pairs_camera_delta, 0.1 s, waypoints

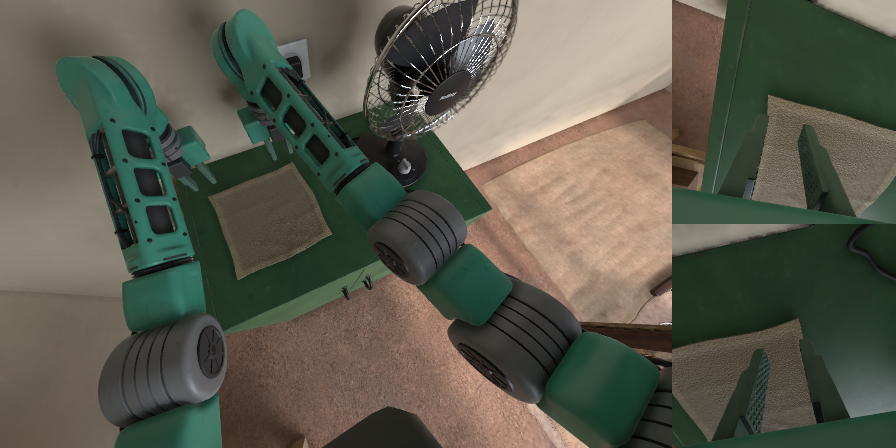R -138 -179 573, 0 36 93, 88 -44 17, 32. L -316 -96 540, 0 36 93, 88 -44 17, 32. Base. Camera 1435, 0 -36 -93

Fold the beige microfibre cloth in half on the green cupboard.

R: position x=+0 y=+2 z=+6 rotation rx=-0.2 ry=+0.0 rz=-0.8 | L: position x=+0 y=+3 z=+7 rotation rx=+0.0 ry=-0.1 rz=-0.3 | base forward=+0 left=+0 turn_left=+0.0
